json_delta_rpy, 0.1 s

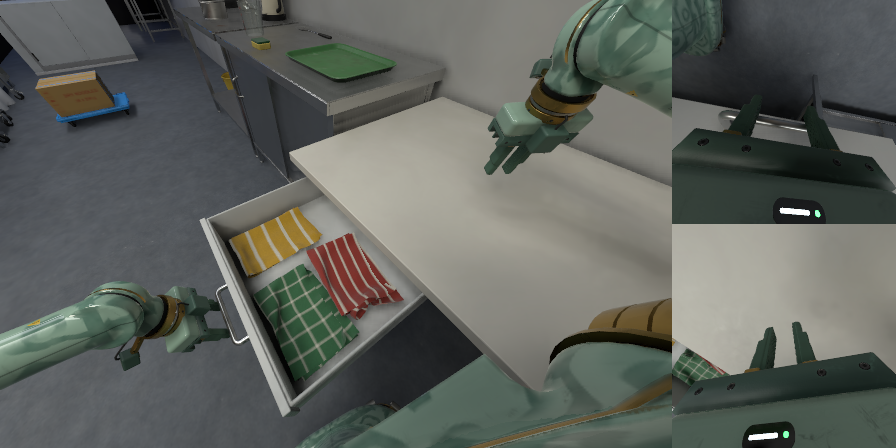R 412 -475 935, 16 -14 -98, -42 -91 6, 24. L 469 132 671, 8 -41 -91, 98 18 0, 60. Base. Head -25 50. Camera 217 -32 1195, 58 -27 -77, -42 -91 0

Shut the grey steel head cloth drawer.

{"left": {"position": {"x": 2.2, "y": -9.0, "z": -0.1}}}
